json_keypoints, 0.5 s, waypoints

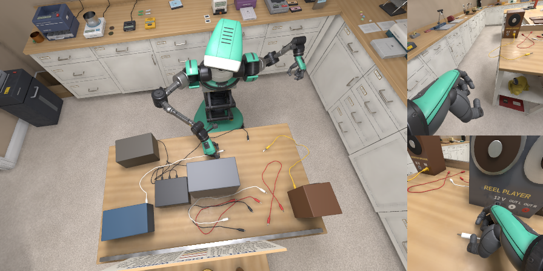R 662 -95 30, 1 52 -86, 100 -2 -1, 14, tips 17 26 107, 17 67 108, 6 44 74, -10 41 66, -21 39 59. L 248 453 144, 27 -39 -88, -82 -58 0, 15, tips 17 -26 106, 17 -68 107, 6 -43 75, -10 -40 66, -21 -39 59. Base. Camera 1047 -177 1110, -43 0 -90, 11 99 -5
{"right": {"points": [661.6, -157.5, 132.6, 645.2, -94.9, 30.0, 679.5, -95.6, 29.8], "thumb": [16.7, 26.1, 106.5], "index": [17.4, 67.3, 108.1], "middle": [6.3, 43.6, 74.0], "ring": [-9.6, 40.7, 66.4], "little": [-21.5, 39.5, 59.3]}, "left": {"points": [215.1, 499.2, 249.8, 233.6, 442.5, 144.1, 262.1, 462.6, 144.1], "thumb": [17.0, -25.8, 106.1], "index": [17.2, -68.0, 107.3], "middle": [6.4, -43.4, 74.5], "ring": [-10.3, -39.9, 65.9], "little": [-21.5, -39.2, 59.5]}, "base": [0.0, 0.0, 0.000]}

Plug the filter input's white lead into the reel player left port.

{"right": {"points": [661.6, -146.8, 98.6, 636.2, -87.4, -4.0, 670.8, -83.3, -4.3], "index": [17.4, 67.1, 108.1], "middle": [6.3, 43.6, 74.2], "ring": [-9.7, 40.7, 65.9], "little": [-21.3, 39.5, 59.4]}, "left": {"points": [215.9, 498.9, 249.8, 234.2, 442.4, 144.1, 262.6, 462.4, 144.0], "thumb": [17.0, -25.9, 106.0], "index": [17.4, -67.1, 107.6], "middle": [6.4, -43.5, 73.8], "ring": [-10.4, -39.9, 65.9], "little": [-20.7, -39.1, 59.1]}}
